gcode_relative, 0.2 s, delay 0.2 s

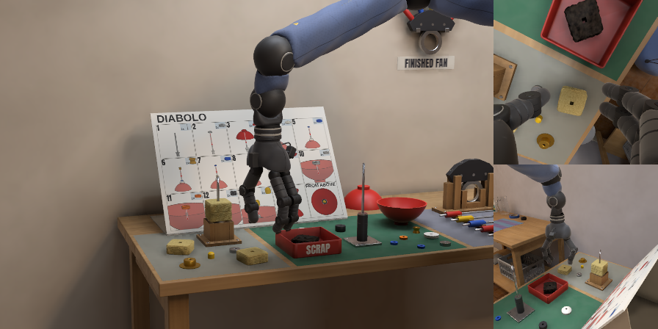R 772 36 91, 1 -1 -100, -99 17 -1, 72, tips 0 -48 177, 15 46 178, -15 46 178. Camera -182 1271 487, 62 -76 -17, -77 -63 -1

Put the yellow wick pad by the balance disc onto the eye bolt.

G91 G1 X2.1 Y9.0 Z-12.1 A0.2 B0.1 C-2.6 S71.7
